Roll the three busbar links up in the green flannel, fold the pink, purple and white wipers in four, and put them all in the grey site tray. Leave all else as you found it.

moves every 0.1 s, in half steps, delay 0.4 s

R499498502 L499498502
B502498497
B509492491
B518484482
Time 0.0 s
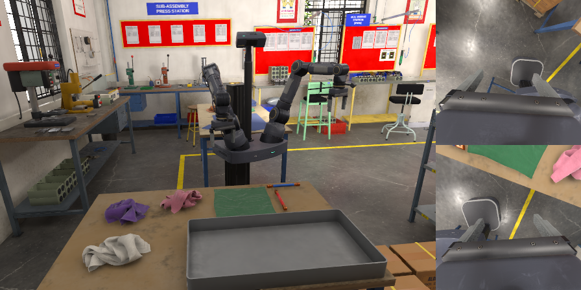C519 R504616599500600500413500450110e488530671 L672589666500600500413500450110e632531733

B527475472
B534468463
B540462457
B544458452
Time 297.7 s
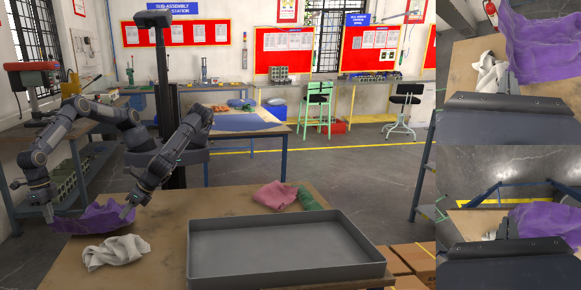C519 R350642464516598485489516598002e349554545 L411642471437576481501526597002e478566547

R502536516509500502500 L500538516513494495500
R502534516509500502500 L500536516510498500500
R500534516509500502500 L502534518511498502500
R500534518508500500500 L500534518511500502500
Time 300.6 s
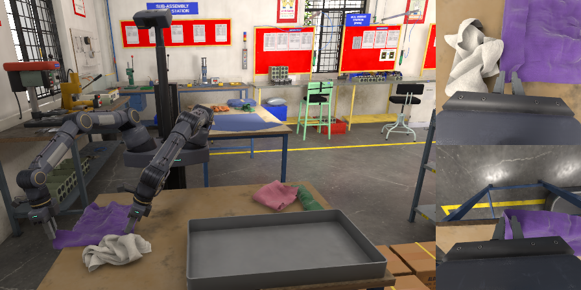C519 R348659466514599497489505599014e350567540 L414658473454588490489505599014e467571547

R494474586496500499500 L492472584499500486500
R493474598496500501506 L493476596499500486510
R493476609498500500500 L491478607499498486500
R495480614498500499500 L491480613498498484500
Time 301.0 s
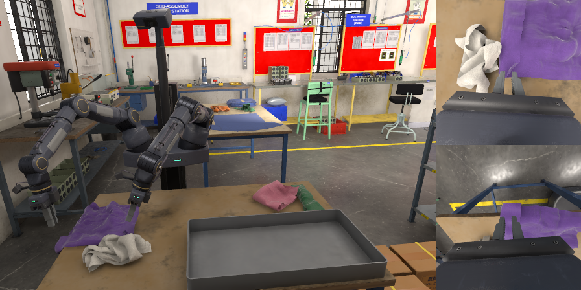C519 R348648470515598490490512599014e347552546 L415649477461591484487512598014e466556551

R493484617 L489482616501498485500
R494484619500500500506 L488484620501500485506
R494486611500500500500 L490488612501500485500
R496488602 L492488603501500487500
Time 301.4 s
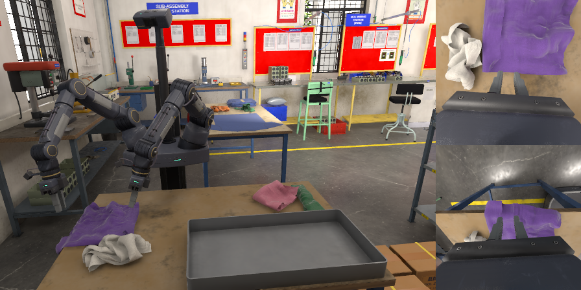C519 R346643490515598486490515598024e342535559 L413643497471594481487515598024e461538560

R495490590500500500500 L493490590502498489500
R498492577500500500505 L494492576500498492505e464474554
R500494558 L495494557501500494500e471484542
R501494537 L499496537e482490527
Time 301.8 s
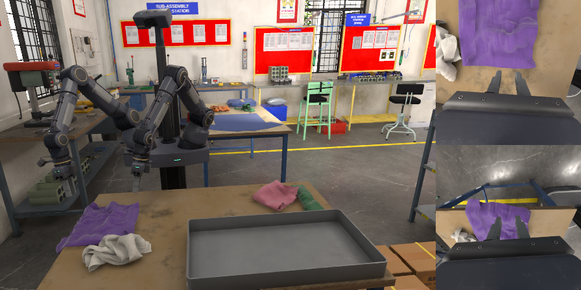C519 R345640513515598485491517598030e339523574 L410640521482596481488517598030e452525575

R500496518 L500498518e493496512
Le499500502
hold
hold
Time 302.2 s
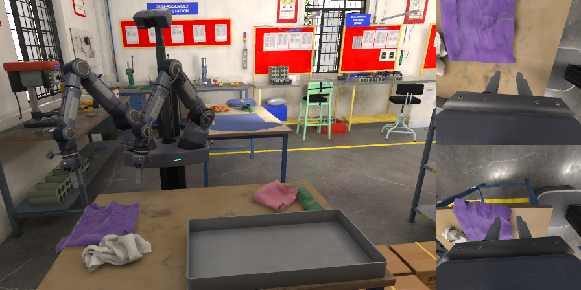C519 R344638529516597484491517598035e338517584 L409638536488597481488518598035e445519586

hold
hold
L500498502
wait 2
L500498502
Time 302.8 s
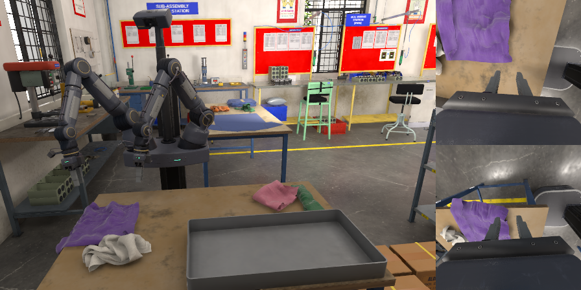C519 R343638531516598485491517598035e338517585 L409638538488597481489517598035e444518588

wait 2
R502498501498502500500 L500500502
R502500501498506500500
R503500503498512499500 L500502500501502498500
R503502503498518499500 L501504498501504498500
R503502503498522499500 L501506498501506498500
R503504505498526499500 L500508498501506498496
R503504505496530499500 L499508496503506497500
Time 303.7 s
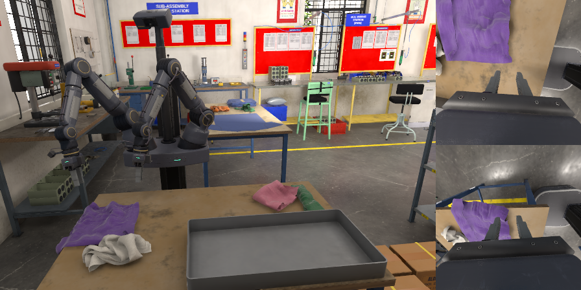C519 R343638531516597484492517598035e338517586 L408638538488598481489517598035e444519588

R503504505496534499500 L499508496503506497500
R505504505494536499500 L499510496504506499500
R505506505494538499500 L497510497504508499500
R505506505494538499500 L499510494503508497500
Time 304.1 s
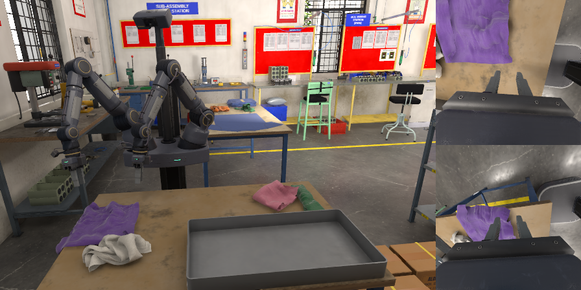C519 R344639531514597480507519598035e339516586 L408640537489598483492516598035e443520586

R505506505495538497500 L499510496503508497500
R505506505495538497500 L497512497501508498500
R505506503494536499500 L497512497501508498497
R507506502494534499500 L499510496503508497500
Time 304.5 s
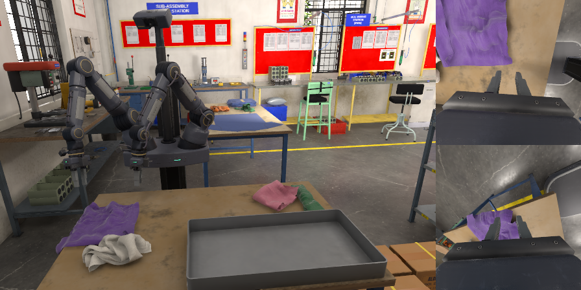C519 R344640532509596473532523592035e342515585 L407642536490599486497513599031e443522583

R507508502491532498500 L499508496503508497500
R507508504491530498500 L500510498503508497500
R507508502491530496500 L498510499503508497500
R509506502490528494500 L500510498503508497500
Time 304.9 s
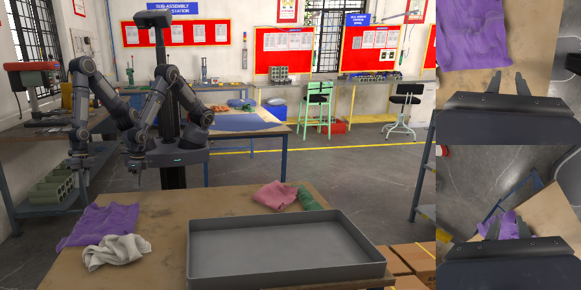C519 R345642533502595468555525579035e346514582 L406644535492599489503512599031e442525580

R509508502488528495500 L499510496503510495500
R509510502486530493500e488514482 L500512498503510495500
R511510502484530492500e483518481 L500512498503510497500
R513510501484530492500e479522480 L500512498503510497500
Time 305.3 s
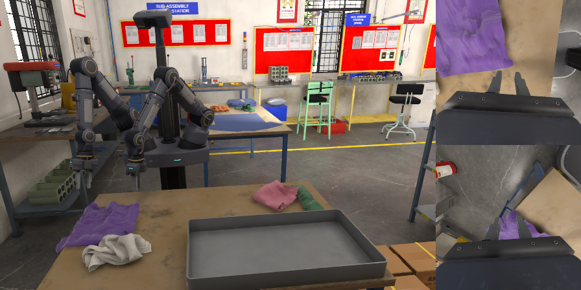C519 R346644533496593463572528563035e348515579 L406647534493599492509509599028e442528577

R513510501484528492500e476526479 L498512499503510497500
R510512500484528492500 L498512499503510497500
R510512500483528490500 L500512498503510495500
R510512500481526490500 L500512498503508495500
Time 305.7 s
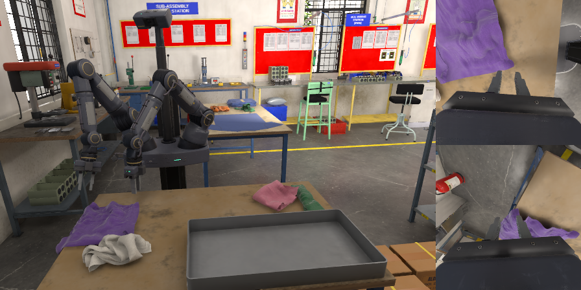C519 R348646533492589455585529544035e345518577 L405649533496600495516506598028e441531575

R510512500481526490500 L498510499503508497500
R510512500484524492500 L500510500501508498500
R510512500484522492500 L500510498502508500500
R510512500484520492500 L498510499500506500500
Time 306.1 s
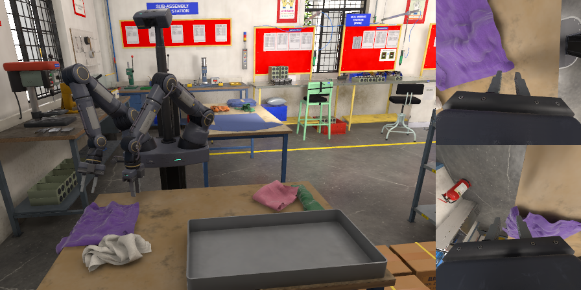C519 R350649532488584447594527522035e341523572 L405652532498600498524502597028e440534572

R508512500484518494500 L498510499500504500500
R508512498484516494500 L500510500500504500500
R506514499484516494500 L500508500500506500500
R507514496484516492500 L500508498
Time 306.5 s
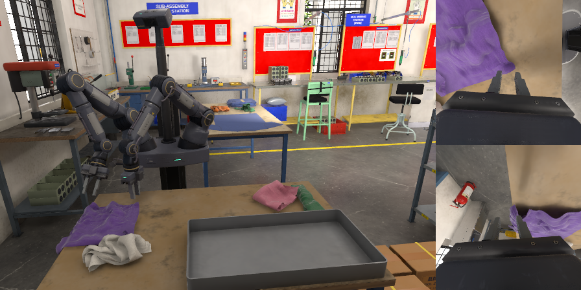C519 R351651532484579441597523504035e337532565 L405654532500600499529501596028e439537570

R506516499482518492500 L498510499500504500500
R506516499482516492500 L498510499500504500500
R507516496482516492500 L500510500500504500500
R507514496484514494500 L500508500500504500500
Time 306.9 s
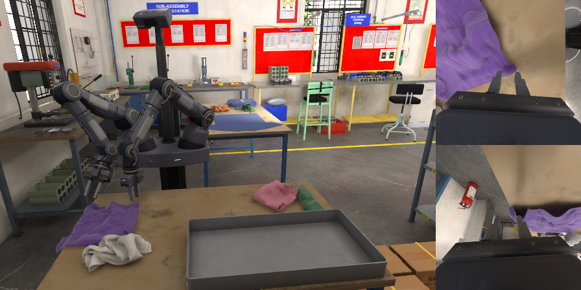C519 R353655531479572434598517488035e334542559 L404657531500600500533500595028e438539569

R507514496486512493500 L500508500
R505512497486510493500e480554495 L498506500500502500500
R503510497488510495500e474552502 L498504500
R502508500491508498500e476544504 L500502500500502500500
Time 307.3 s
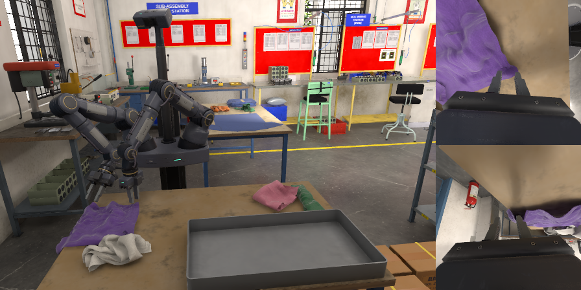C519 R354658530475565428596509475035e332554553 L403659530501600500535500594028e438541568

R502504500496504499500e483526506 L502502501
L502500501
hold
L500498502
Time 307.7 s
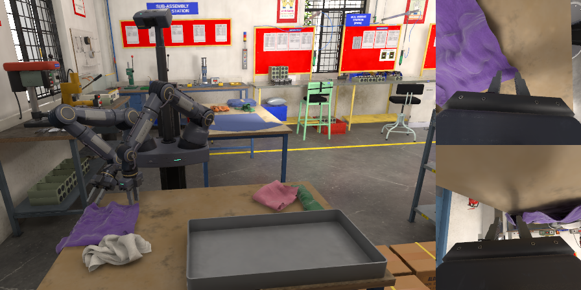C519 R355661529472559424594501466035e329565551 L403661530501600500537499593028e437542567

hold
hold
R501502498 L502502501
R498508492 L500508502
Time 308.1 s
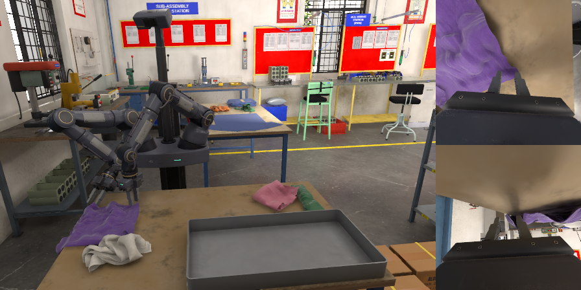C519 R355662529471558424593500465035e326569552 L403661530501600500537499593028e437543567

R496510484 L500514502
R495510481 L500516502
R494506477 L502516501
R492504475 L502516501
R490500478 L502512501
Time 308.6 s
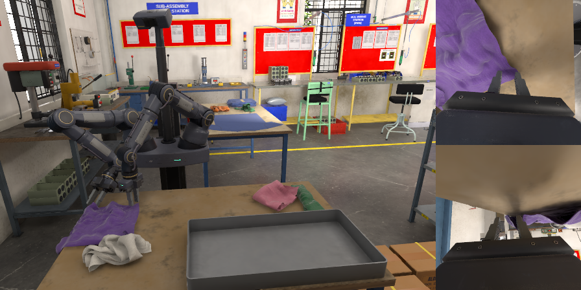C519 R355663528471558424594500465035e326569552 L403662530501600500537499593028e437543567

R494498483 L500508502
R498498492 L500504502
hold
hold
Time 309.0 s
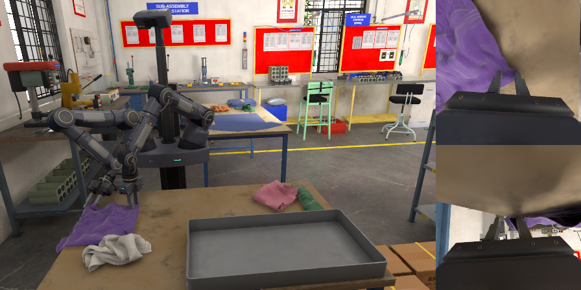C519 R353665522471558424594500465035e326568552 L403666530501600500537499593028e436546566

hold
R500498502500500500465
hold
hold
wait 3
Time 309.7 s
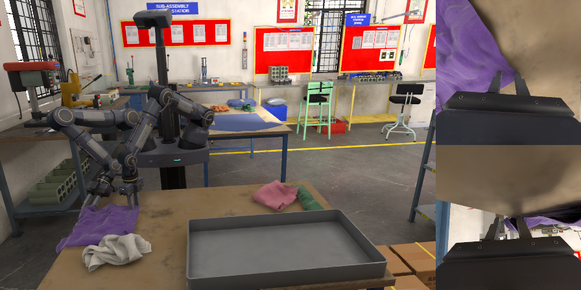C519 R352665521471558424594500465035e326567553 L403667530501600500537499593028e436547566

hold
R506500501
hold
hold
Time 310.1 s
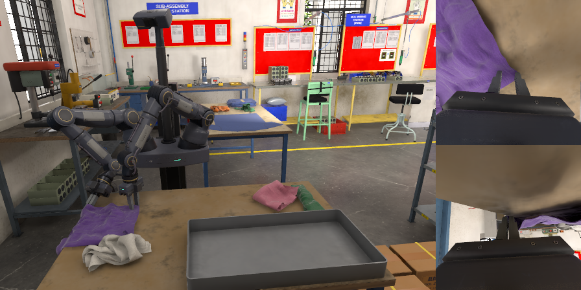C519 R351665521471557424593500464002e326567553 L402667530501600500537499593028e436547565

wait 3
L502504501
L502504501498500500490
L502504501498500500490
L502504501500500500490
hold
hold
L503502503500500500503
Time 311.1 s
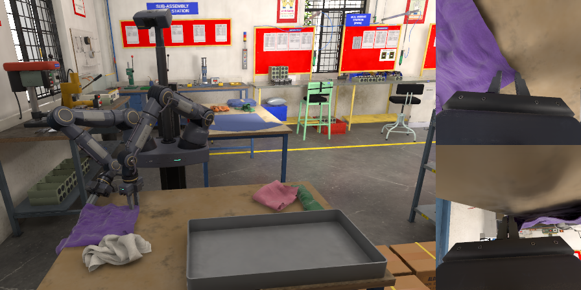C519 R351664520470557424593500464002e326567553 L402667530501600500537500593028e436547566

L503504503500500500494
L503504503500500500490
L503504503500500500490
L503504503500500500490
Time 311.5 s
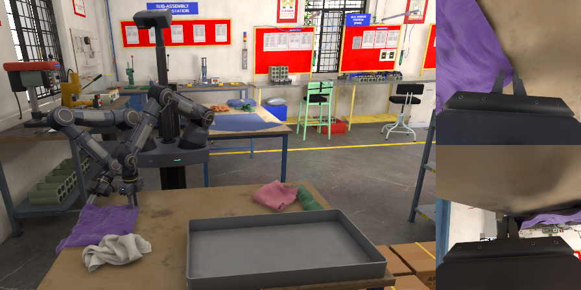C519 R351664520470557424593500464002e326567553 L402667530500600500537500593018e436547565

hold
L500504502500500500503
L500504502500500500496
hold
L503504503
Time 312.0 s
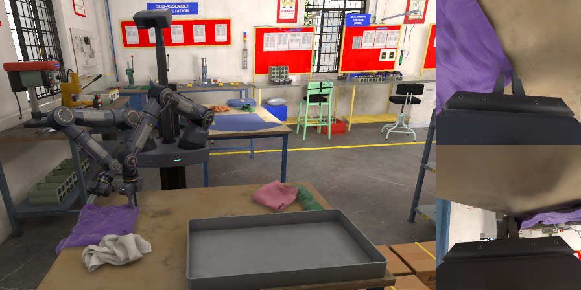C519 R351664520470557424593500464002e326567553 L403667530500600500537500593015e436547565

hold
hold
L502504501500502500503
L500504502500502500495
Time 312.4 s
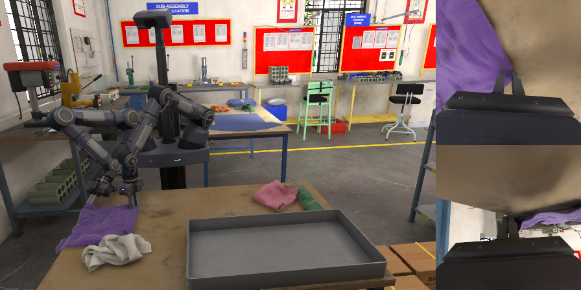C519 R351664520470557424593500464002e326567553 L402667530500600500537500593014e436547565

hold
hold
L503504503
hold
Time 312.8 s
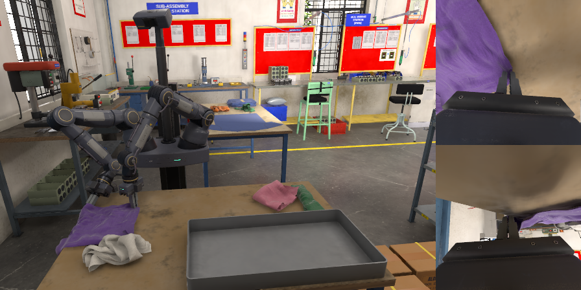C519 R351664520470557424593500464002e326567553 L403667530500600500537500593006e436547565

hold
hold
hold
hold
hold
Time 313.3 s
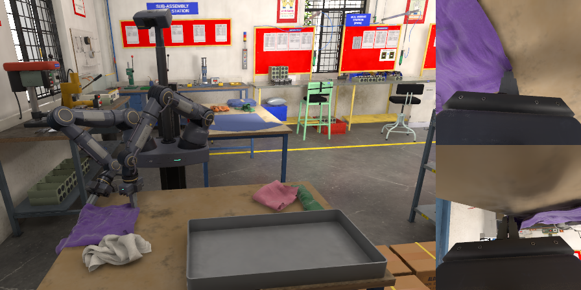C519 R351664520470557424593500464002e326567553 L402667530500600500538500593000e436547565

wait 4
R505498503 L503500503500498500510
R505496503 L503496505500498500509
R505490505501498498500 L505488505499498502500
R503484505503498497500 L507478504499496504513
R501478506505498497500 L507470504499494506500
R503476505505498497500 L507468504499494506500
R503474505506498499500 L509466504499494506500
R503472503506498499500 L509468504500494508500
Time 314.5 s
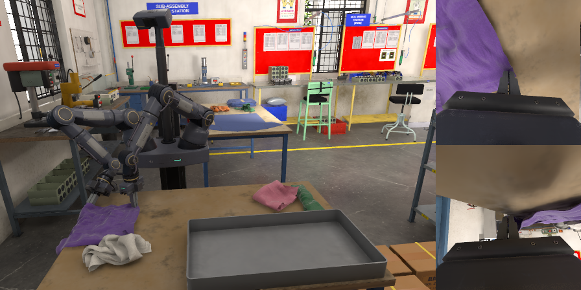C519 R352663521472558424594500465002e326566553 L403665530499600500537501593009e437546566

R505472503508496498500 L511470503500494508500
R505472503508496500500 L511474502498494509500
R505472503509494502500 L513476501498494509500
R504472501512494505500 L513476503500494508512
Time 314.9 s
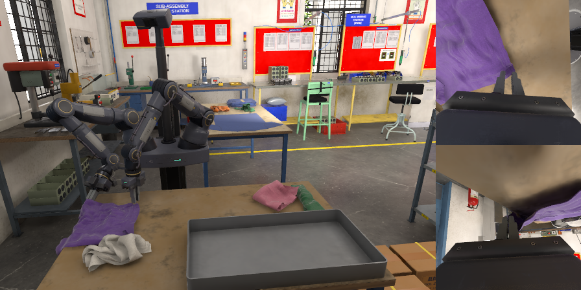C519 R352659521474562426594500466002e325558556 L404659531495600499532502595013e441540567

R506470501514490507500 L517476502500494510500
R507468502514490509500 L517478504501494512500
R507466502517488510500 L519478502499494515500
R506466501519486512500 L521478501499494515504
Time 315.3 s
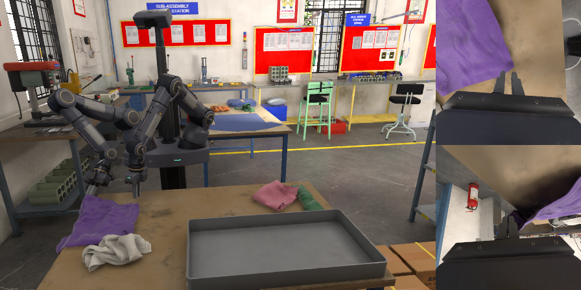C519 R353653522476566429595502470002e327549560 L407654530489599498528505596013e447535567

R508464500520484514500 L523478503500492516500
R508464500522484515500 L523480503502492516500
R508462500523482517500 L523478501500492518500
R508460500523480517500 L525478500500492518505
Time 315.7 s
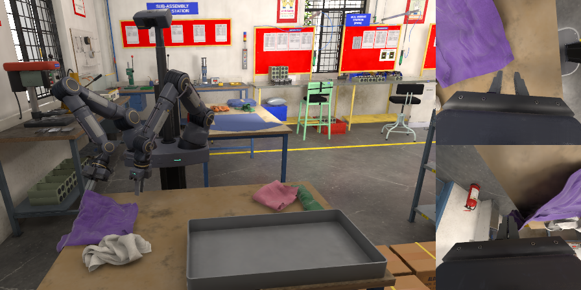C519 R354647522477573435597511478002e332537565 L410649531480598498523507597029e455531567

R509460502525480517500 L525478502500492518500
R510458500525478517500 L525478502500494518500
R510458500525478519500 L525478500500494518500
R510458500523478519500 L523480501502492518500
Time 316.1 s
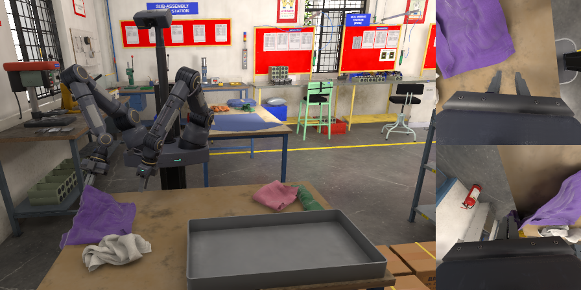C519 R355640521476579444597524492002e340524572 L414645531469595497517509598034e467529567

R510458500523478517500 L523480501502492518500
R511456502522478515500 L521478503500494518506
R511458502522478515500 L521478501500494518500
R511456502522478515500 L519478502500494518500
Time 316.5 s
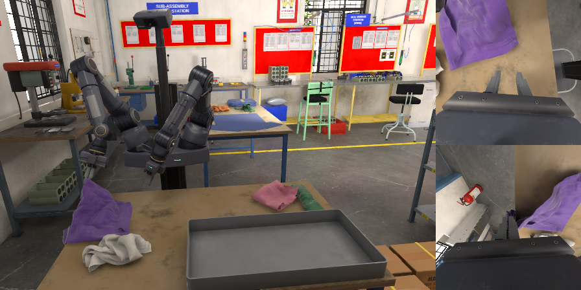C519 R357631521474585455593535512002e348515580 L419641530457590495511510599034e482528567

R511456502522476513500 L518478500502494518500
R511454502521476511500 L519476502502496518500
R511450502521474511500 L521476501503494520500
R512448499522472513500 L521474501501494522500
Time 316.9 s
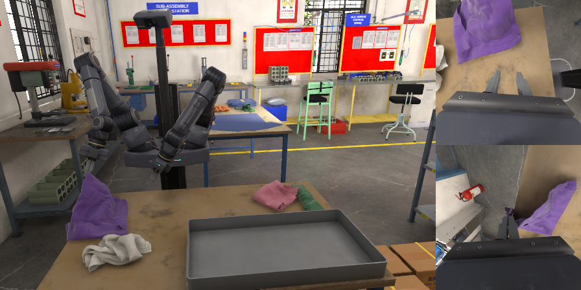C519 R359623520470588464585541531002e350512585 L424637530446584494504510599040e496530568

R512446499522472513500 L521474501503496522500
R514446499522470513500 L521474501503496522500
R515444501521470511500 L520476499503494522500
R515444501523470511500 L521476501503496522500
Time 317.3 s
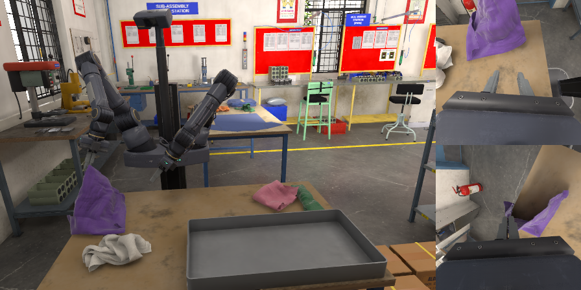C519 R361614520469591471577542549002e350510589 L427632530437577493500509600040e508534571

R515442501523470511500 L518474500503496520500
R514442499521470511500 L518474500503496520500e539524517
R512442499521470509500 L515476501503496520500
R513444501519472510500 L513478501503496520500
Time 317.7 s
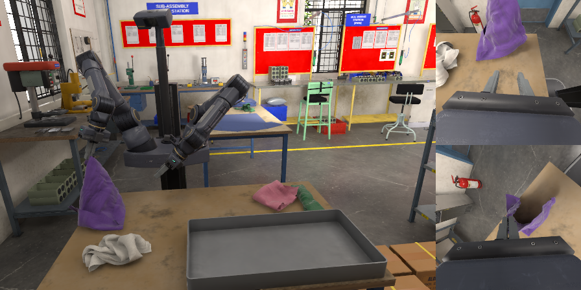C519 R364602520466592479558538572002e350509590 L432627530425565492494506600040e521540575

R513446501518474508500 L511480502503496520500
R513446501516476508500 L511480502502498518500
R511448502516478506500 L506484501502500516500
R509448502514478505500 L502486501499500515500
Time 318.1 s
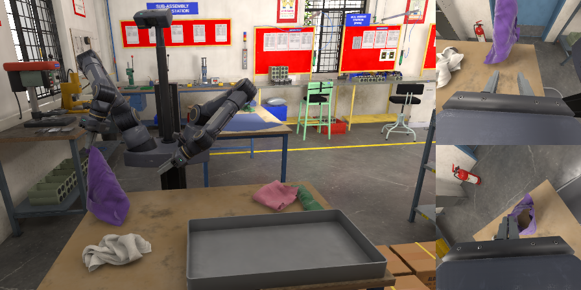C519 R367591519463592485541530586002e351509590 L435622529418556491491504600040e530544579

R509450502511480503500 L500488502499498515500
R509446504511482503500 L499486502499498515500
R509444504511482503500 L499488502499500515500
R509444502513482503500 L499488502497500513500
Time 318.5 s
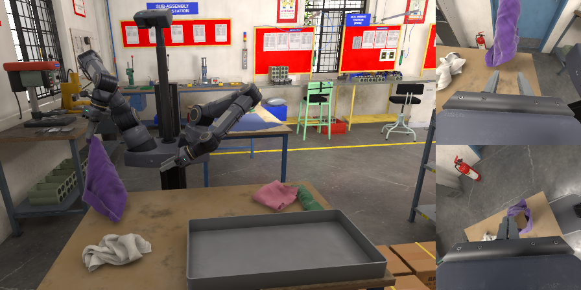C519 R370579519460591490522520596002e352509589 L437618529411544490489500599040e536551582

R509444502511482503500 L500488500497500513500
R509446504511482503500 L500488500499500513500
R507448504509484502500 L500490502499500513500
R507452502509486502500 L499492502498500511500
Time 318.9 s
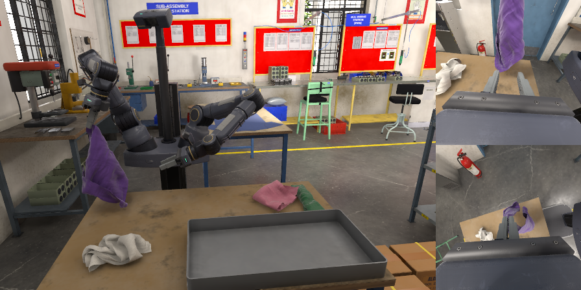C519 R372570519460591492510513599002e353508589 L437616529407536490489500599040e540557583

R507458502507488502500 L499492502498500509500
R505466503507490502500 L499494502498500507500
R503476503504492501500 L499496502499500504500
R500484502 L499496502499500504500
